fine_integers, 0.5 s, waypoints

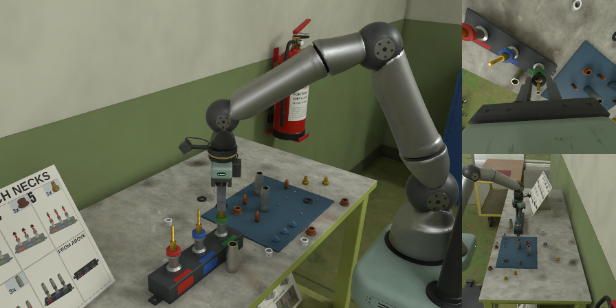R 441 308 965, 0 0 -100, 61 -79 0, 29. Base. Camera -137 1035 1525, 55 -72 -42, -79 -61 2
44071,30767,96490,29749,10087,-25,2874,0,0,0

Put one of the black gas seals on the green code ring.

44009,30781,93817,29749,10102,17,93,1,-23,0
